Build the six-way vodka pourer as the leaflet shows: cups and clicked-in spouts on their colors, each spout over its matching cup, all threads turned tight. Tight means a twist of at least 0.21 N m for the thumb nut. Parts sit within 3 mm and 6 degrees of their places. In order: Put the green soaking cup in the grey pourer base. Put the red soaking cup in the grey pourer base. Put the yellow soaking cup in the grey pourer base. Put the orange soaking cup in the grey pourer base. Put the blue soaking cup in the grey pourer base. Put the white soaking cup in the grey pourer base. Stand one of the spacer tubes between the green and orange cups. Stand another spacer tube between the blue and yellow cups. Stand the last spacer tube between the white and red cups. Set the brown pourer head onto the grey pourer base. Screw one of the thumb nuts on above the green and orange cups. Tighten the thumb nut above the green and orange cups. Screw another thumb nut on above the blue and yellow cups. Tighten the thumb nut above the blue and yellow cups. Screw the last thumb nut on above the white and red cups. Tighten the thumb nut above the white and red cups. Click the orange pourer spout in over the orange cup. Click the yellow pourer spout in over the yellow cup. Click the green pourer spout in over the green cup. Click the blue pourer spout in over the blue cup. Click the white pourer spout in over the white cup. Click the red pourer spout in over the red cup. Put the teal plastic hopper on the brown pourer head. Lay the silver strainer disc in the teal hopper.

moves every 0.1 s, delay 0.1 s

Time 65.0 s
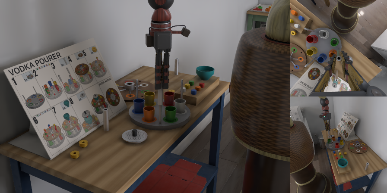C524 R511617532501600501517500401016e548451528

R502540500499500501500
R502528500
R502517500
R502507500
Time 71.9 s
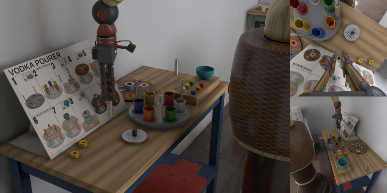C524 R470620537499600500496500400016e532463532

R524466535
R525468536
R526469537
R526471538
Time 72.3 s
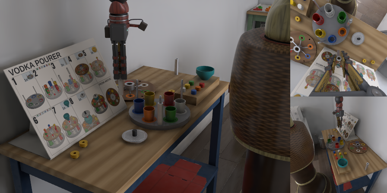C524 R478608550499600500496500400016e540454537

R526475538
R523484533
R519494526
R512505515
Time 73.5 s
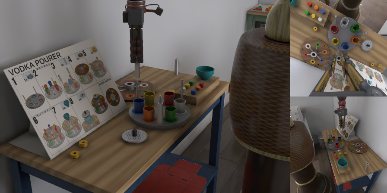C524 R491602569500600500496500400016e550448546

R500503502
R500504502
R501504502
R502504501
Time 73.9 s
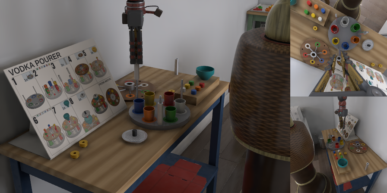C524 R490604569500600500496500400016e548450547

R502504501
hold
hold
hold
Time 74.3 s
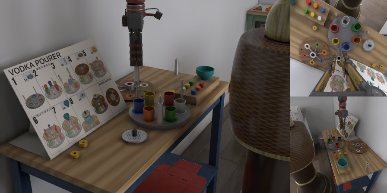C524 R490606569500600500496500400016e548450547

R501506500
R501517500
R502531500
R501540501
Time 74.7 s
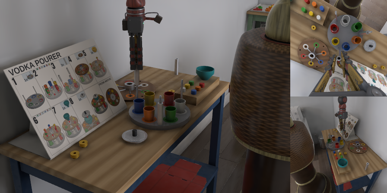C524 R490610569500600500496500400016e546453548

R502544501
R502540500
R502528500
R502516500
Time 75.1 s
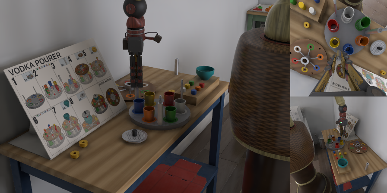C524 R490628569500600500496500400016e537465551

R501506500
hold
hold
R501498501500500500515
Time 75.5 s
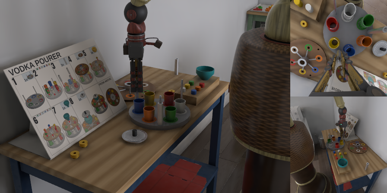C524 R490631569500600500496500400016e535468552

R501497501
hold
hold
hold
R502497500
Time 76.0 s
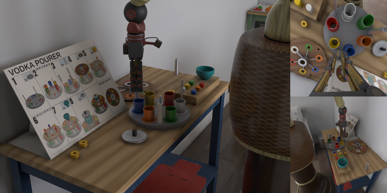C524 R490631569500600500496500400019e535468552

R502492500
R501483500
R501469501
R502458501
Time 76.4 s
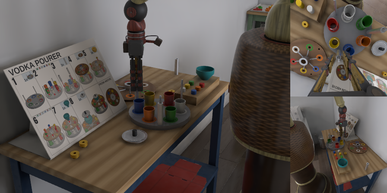C524 R490628569500600500496500400032e537466551

R504460506500501500500
R508469513500503500500
R514481528499505499500
R520489541499506499500
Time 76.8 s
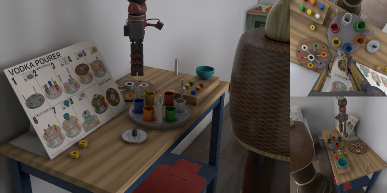C524 R492613572499600501495501400032e544455550

R523495550500506500500
R525497551500507500500
R526499551501507500500
R526500550501507500500
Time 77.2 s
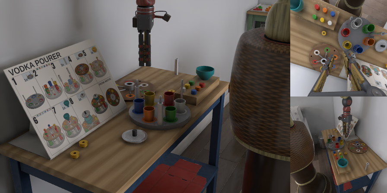C524 R500611590500600499486499401032e550454560

R525501550501507500500
R525502551501507499500
R525504551501507499500
R525504550501507500500
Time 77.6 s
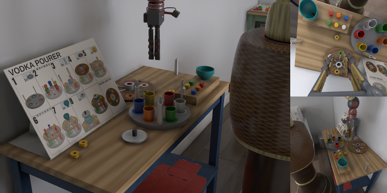C524 R510612612500600499476499403032e556456572

R525505550501507500500
R525505550501507500500
R525507549501508499500
R524508549501508499500
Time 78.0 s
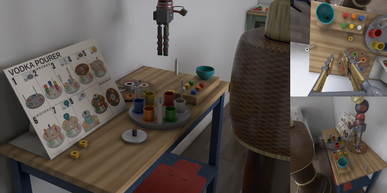C524 R520614633499600499466499406032e561461584

R524509548501507500500
R524509548501507500500
R523512545501507500500
R520513540502506500500
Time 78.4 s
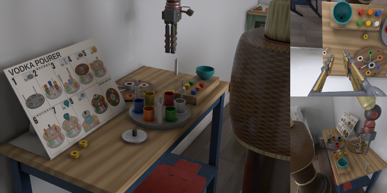C524 R532619656500600499455499411032e568471599

R514514527501504500500
R508511514501503499500
R503505504
R500500500
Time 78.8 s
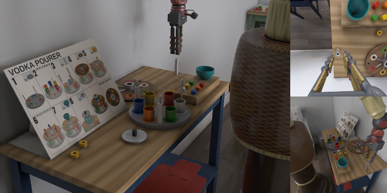C524 R537625667500600499450499413032e570477604

hold
hold
hold
hold
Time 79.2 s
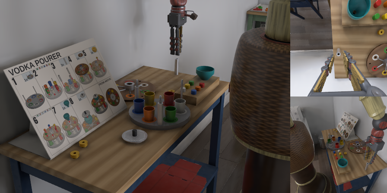C524 R536625667500600500450500414032e569477604

R500498498
R500498497
hold
hold
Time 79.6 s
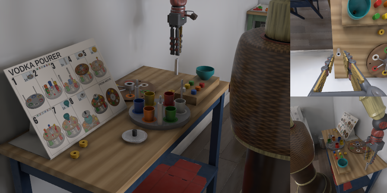C524 R536625667500600500450500414032e569477604

hold
R501504499
R501510500
R500518499
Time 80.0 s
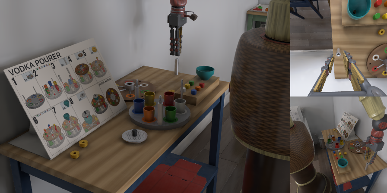C524 R537628667500600500450500414032e569479605

R500521500501500501482
R501519498
R501511499
R500503499500500500500
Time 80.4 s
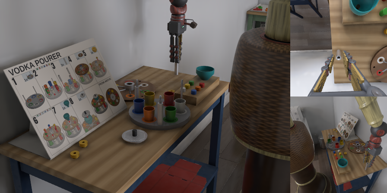C524 R536635667500600500450500414029e568484607

hold
hold
hold
R501490497
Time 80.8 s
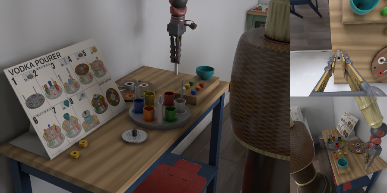C524 R536636667500600500450500414017e568485607

R501482494500500500496
R500473481
R500471465
R499470453
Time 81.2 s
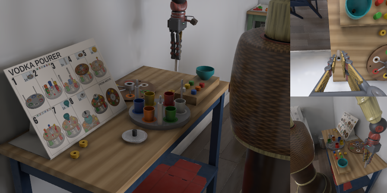C524 R536629662500600500450500414017e568479605

R498471448
R498474446
R498475446
R499477445
